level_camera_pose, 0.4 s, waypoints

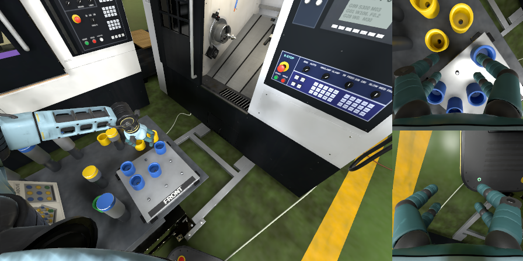R 235 999 -114, 0 100 0, -96 0 30, 63, tips 19 -40 131, 19 40 131, -19 40 131, -19 -40 131. L -243 576 442, 0 97 26, 100 0 0, 59, tips 19 38 131, 19 -38 131, -19 -39 131, -19 38 131. Base. Head 17 49. Camera 1508, 0 75 66, 100 0 0
R559750221500600500404500530063t500500500i500500500m500500500r500500500 L439644361500597526600500500059t500500500i500500500m500500500r500500500 B500500500 E500500

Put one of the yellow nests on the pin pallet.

Rt500501500 L422648391479591536586500550060
